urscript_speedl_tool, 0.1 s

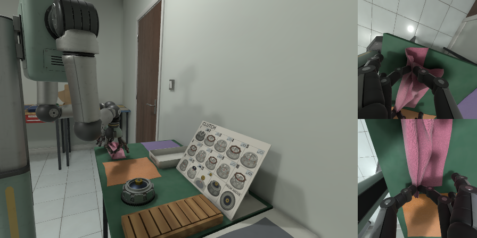R -353 411 1001, 0 100 0, 89 0 46, 0, tips 0 -10 144, 23 78 145, 0 8 145, -23 77 145. L -434 414 1169, 1 100 -1, 73 0 68, 1, tips 0 -1 143, 23 -78 145, 0 -20 146, -23 -77 145. Base. Camera 458, 1 19 98, 100 -7 0

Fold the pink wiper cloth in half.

speedl(in_tool([-0.002, -0.022, 0.038, 0.00, 0.00, 0.00]), a=5) # right
rq_move(255) # right
set_thumb([0.000, 0.000, 0.000]) # right
set_index([0.000, 0.000, 0.000]) # right
set_middle([0.000, 0.000, 0.000]) # right
set_ring([0.000, 0.000, 0.000]) # right
speedl(in_tool([0.014, -0.022, 0.029, 0.00, 0.00, 0.00]), a=5) # left
rq_move(255) # left
set_thumb([0.000, 0.000, 0.000]) # left
set_index([0.000, 0.000, 0.000]) # left
set_middle([0.000, 0.000, 0.000]) # left
set_ring([0.000, 0.000, 0.000]) # left
set_base([0.000, 0.000, 0.00])
